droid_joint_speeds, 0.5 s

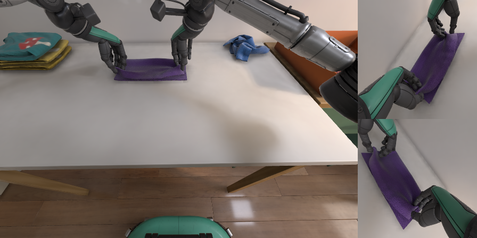R joints 109 21 -74 77 69 -77 29, 674 -9 831, -10 -6 -99, 90 43 -11, 13, tips 16 35 124, 21 65 126, 3 61 125, -13 64 123, -29 66 110. L joints -39 131 59 89 106 -52 7, 661 216 829, -9 4 -100, -88 46 9, 16, tips 16 -32 124, 22 -62 126, 4 -64 126, -14 -65 123, -29 -64 110. Torso joints 80. Base. Head 0 32. Camera 246 0 1086, 59 0 -81, 0 -100 0

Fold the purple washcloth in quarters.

[-0.01, 0.03, 0.01, 0.06, 0.00, -0.01, 0.03, 0.61, -0.001, -0.001, 0.000, 0.000, 0.003, -0.002, 0.002, 0.015, -0.001, 0.002, 0.001, -0.001, 0.001, 0.005, -0.001, 0.02, -0.04, -0.01, 0.05, -0.01, 0.00, 0.01, 0.67, 0.000, -0.002, 0.000, -0.001, -0.001, -0.002, -0.001, 0.000, -0.002, 0.001, -0.004, -0.002, 0.001, -0.007, -0.002, 0.000, 0.000, 0.000, 0.000, 0.00, 0.00]
